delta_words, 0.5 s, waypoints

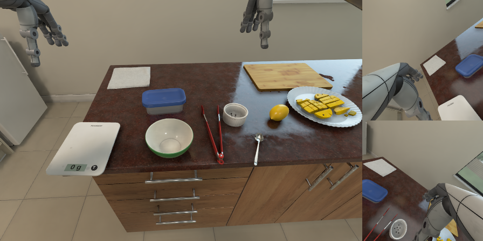R 190 166 511, 0 100 0, -6 0 100, 104, tips 9 -10 133, 25 112 135, 7 113 135, -11 113 131. L -322 183 452, 0 100 0, 6 0 -100, 104, tips 9 10 133, 25 -112 135, 6 -113 135, -11 -113 131. Camera 492, 0 68 73, 100 0 0

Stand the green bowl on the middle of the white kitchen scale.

R up 49 tipaway 0 L left 1 up 50
